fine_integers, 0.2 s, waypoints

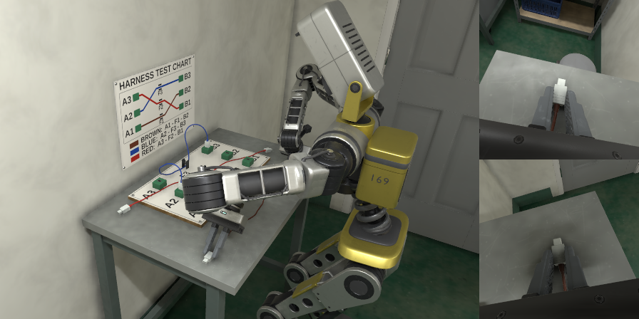R 261 -279 18, -2 -71 -70, -100 3 -1, 17. L 278 348 18, 0 71 -71, 100 1 0, 17. Base. Camera -136 1038 746, 39 -78 -48, -88 -48 6
26111,-27853,1829,17267,-17814,7273,1688,27795,34840,1781,-17514,-17658,-7296,1688,0,0,0

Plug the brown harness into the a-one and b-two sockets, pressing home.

26332,-27816,2431,17279,-17824,7255,0,27996,34741,2282,-17523,-17660,-7281,0,-17,-1,4
